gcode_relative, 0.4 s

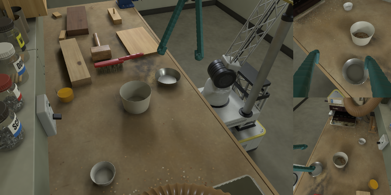R 469 145 183, 37 49 -79, 60 -77 -19, 170. Camera 911 955 775, -24 -68 -69, -94 33 0

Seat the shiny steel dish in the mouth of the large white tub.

G91 G1 X6.7 Y-26.0 Z-37.5 A-9.0 B2.9 C-8.4 S170.0
